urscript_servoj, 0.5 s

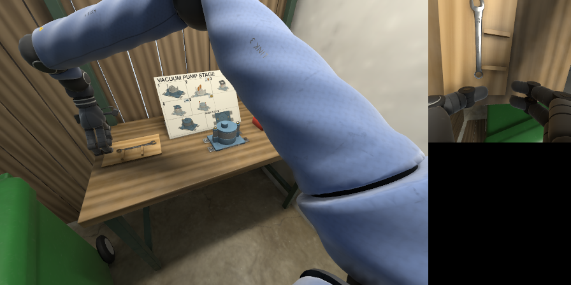R joints 121 -11 -113 78 -69 45 -10, 679 300 67, -17 -2 -99, -97 -17 17, 39, tips 0 -32 159, 15 30 160, -15 29 160. Torso joints 496. Base. Head -13 39. Camera 139 -19 473, 76 -17 -63, -22 -98 0
servoj([2.1093, -0.2002, -1.9640, 1.3645, -1.2015, 0.7828, -0.1716])
rq_move(189)
set_thumb([0.000, -0.032, 0.159])
set_index([0.015, 0.030, 0.160])
set_middle([-0.015, 0.029, 0.160])
set_torso([0.496])
set_base([0.000, 0.000, 0.0000])
set_head([-0.2229, 0.6798])

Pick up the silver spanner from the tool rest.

servoj([2.1200, -0.1687, -1.9941, 1.3875, -1.1751, 0.7563, -0.1815])
rq_move(208)
set_thumb([0.000, -0.027, 0.158])
set_index([0.015, 0.025, 0.159])
set_middle([-0.015, 0.024, 0.159])
set_base([0.000, 0.000, -0.0001])
